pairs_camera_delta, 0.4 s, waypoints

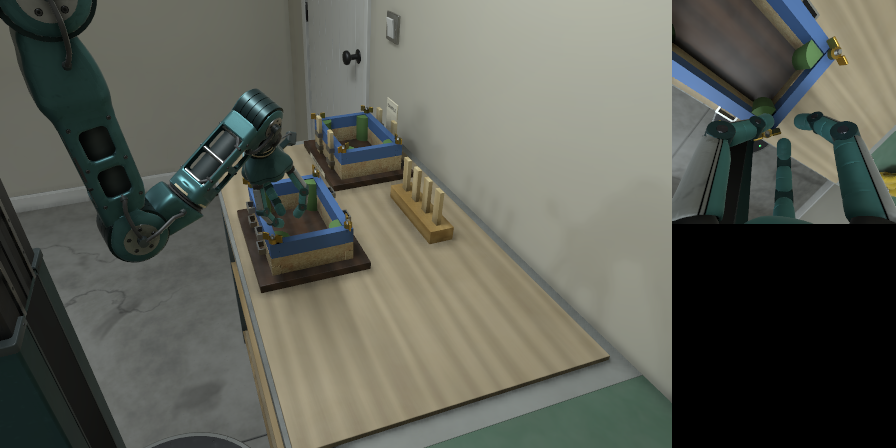R -101 -21 989, 26 80 55, 49 38 -79, 29, tips 0 -23 153, 20 11 153, -20 11 153. Base. Camera 709, -2 -83 -56

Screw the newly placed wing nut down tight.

position x=-31 y=+15 z=+6 rotation rx=+1.9 ry=+4.3 rz=+20.0 grip=+1 thumb thumb_x=+0 thumb_y=+0 thumb_z=+0 index index_x=+0 index_y=+1 index_z=+0 middle middle_x=-1 middle_y=+0 middle_z=+0 | base forward=+0 left=+0 turn_left=+0.0
